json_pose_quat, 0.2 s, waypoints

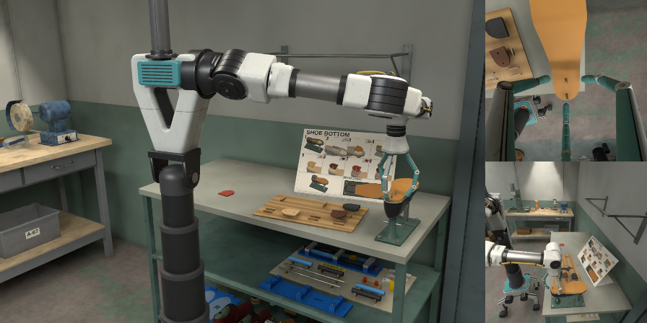R 437 -570 969, 1 -2 -100, -67 -74 1, 74, tips 0 -44 200, 37 21 199, -38 22 200. Base. Camera -1046 -797 1501, 85 45 -27, 46 -88 -3
{"arm": {"position": [0.437, -0.570, 0.969], "rotation": [0.006, 0.932, -0.361, 0.008], "gripper": 0.074, "thumb": [0.000, -0.044, 0.200], "index": [0.037, 0.021, 0.199], "middle": [-0.038, 0.022, 0.200]}, "base": [0.000, 0.000, 0.000]}

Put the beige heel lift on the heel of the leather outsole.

{"arm": {"position": [0.436, -0.570, 0.970], "rotation": [0.006, 0.932, -0.361, 0.009], "gripper": 0.077, "thumb": [0.000, -0.045, 0.200], "index": [0.039, 0.023, 0.199], "middle": [-0.039, 0.022, 0.200]}}
